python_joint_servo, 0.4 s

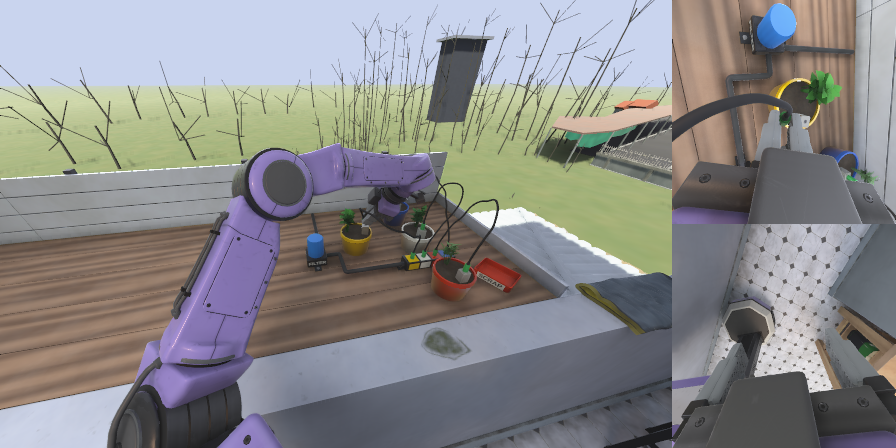R joints 159 -17 -58 79 72 -127 -4, 407 -423 374, 0 0 -100, 0 -100 0, 94. L joints 139 16 22 69 87 102 -60, 610 368 198, 4 56 -83, 73 54 41, 12. Torso joints 732. Base. Head 41 33. Camera 117 59 549, 63 56 -54, 66 -75 0
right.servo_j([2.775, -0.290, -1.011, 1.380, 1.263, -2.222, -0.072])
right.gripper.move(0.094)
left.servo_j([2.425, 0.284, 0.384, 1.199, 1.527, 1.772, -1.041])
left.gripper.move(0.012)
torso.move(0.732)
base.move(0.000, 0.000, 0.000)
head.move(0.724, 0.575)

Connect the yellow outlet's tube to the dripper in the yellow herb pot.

right.servo_j([2.774, -0.289, -1.011, 1.379, 1.263, -2.222, -0.072])
left.servo_j([2.342, 0.268, 0.392, 1.061, 1.519, 1.727, -1.450])
left.gripper.move(0.000)
head.move(0.721, 0.575)
